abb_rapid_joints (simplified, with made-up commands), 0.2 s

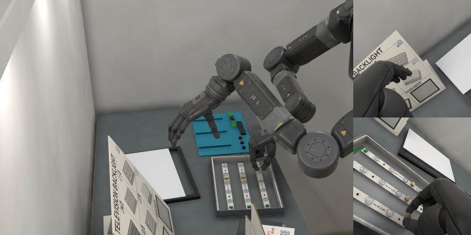R joints 43 33 -89 122 2 -92 93, 343 -77 847, 6 -1 -100, 99 -8 6, 0, tips 16 36 124, 17 57 126, 7 45 63, -10 43 56, -22 42 51. L joints 58 15 -47 94 26 -97 47, 554 65 1053, 0 0 -100, -100 0 0, 96, tips 15 12 123, 21 -106 124, 4 -106 125, -13 -107 122, -28 -104 102. Torso joints 382. Base. Camera 685 1439 1827, -5 -89 -46, -99 9 -5
T_ROB_R: MoveAbsJ [42.7,32.8,-89.4,121.7,2.3,-92.1,93.0], v10, fine, tool0;
T_ROB_R: g_MoveTo 0.0;
T_ROB_R: Set_thumb [15.6,36.3,124.2];
T_ROB_R: Set_index [17.3,57.1,125.7];
T_ROB_R: Set_middle [6.7,45.2,62.7];
T_ROB_R: Set_ring [-10.5,42.6,55.8];
T_ROB_R: Set_little [-21.8,41.6,51.3];
T_ROB_L: MoveAbsJ [58.1,15.0,-47.2,93.7,25.5,-97.2,46.8], v10, fine, tool0;
T_ROB_L: g_MoveTo 96.0;
T_ROB_L: Set_thumb [15.1,12.0,123.1];
T_ROB_L: Set_index [21.1,-105.6,124.2];
T_ROB_L: Set_middle [4.0,-106.2,125.3];
T_ROB_L: Set_ring [-12.5,-106.9,121.5];
T_ROB_L: Set_little [-28.1,-104.4,102.2];
Set_torso [382.3];
Set_base [0.0,0.0,0.0];

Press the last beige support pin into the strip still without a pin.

T_ROB_R: MoveAbsJ [41.9,32.0,-89.7,120.1,1.2,-91.2,93.4], v50, fine, tool0;
T_ROB_R: g_MoveTo 0.1;
T_ROB_R: Set_thumb [19.5,54.3,118.2];
T_ROB_R: Set_index [19.0,40.4,119.1];
T_ROB_R: Set_middle [6.7,44.3,63.3];
T_ROB_R: Set_ring [-10.7,42.8,55.4];
T_ROB_R: Set_little [-21.4,41.6,51.5];
